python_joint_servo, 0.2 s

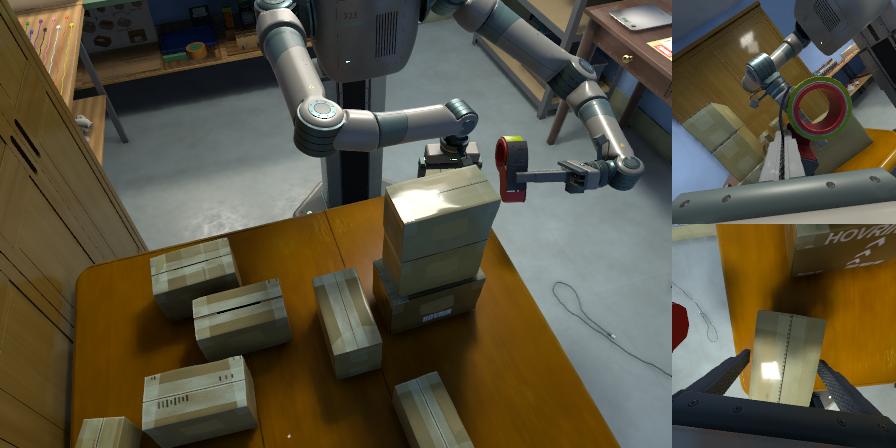R joints 87 3 -101 100 -95 79 -68, 486 108 109, 0 0 -100, -24 -97 0, 122. L joints 44 49 -48 70 -29 92 -127, 569 260 211, -23 -97 0, -83 20 -52, 3. Torso joints 709. Base. Camera 1307 -359 1085, -63 12 -77, 24 97 -4
right.servo_j([1.513, 0.046, -1.762, 1.749, -1.666, 1.386, -1.186])
right.gripper.move(0.122)
left.servo_j([0.766, 0.858, -0.830, 1.229, -0.498, 1.604, -2.223])
left.gripper.move(0.003)
torso.move(0.709)
base.move(0.000, 0.000, 0.000)

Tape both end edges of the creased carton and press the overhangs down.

right.servo_j([1.513, 0.046, -1.762, 1.748, -1.664, 1.387, -1.196])
right.gripper.move(0.102)
left.servo_j([0.766, 0.858, -0.830, 1.228, -0.496, 1.604, -2.221])
left.gripper.move(0.000)
